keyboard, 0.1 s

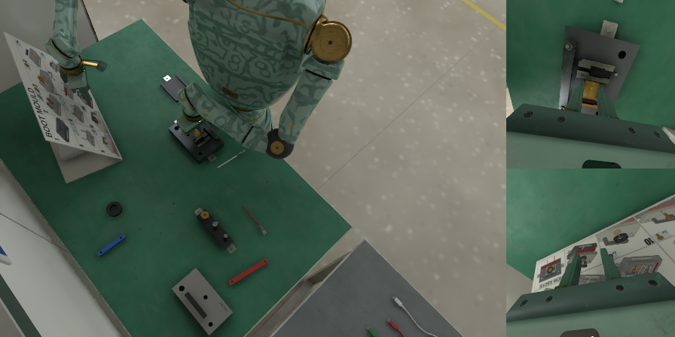R -455 1047 740, 0 100 0, 28 0 -96, 36. L -87 1111 642, 1 100 2, -73 2 -68, 24. Base. Camera 1162, 9 90 42, 99 -10 0

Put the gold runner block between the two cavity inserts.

L> f2 x24
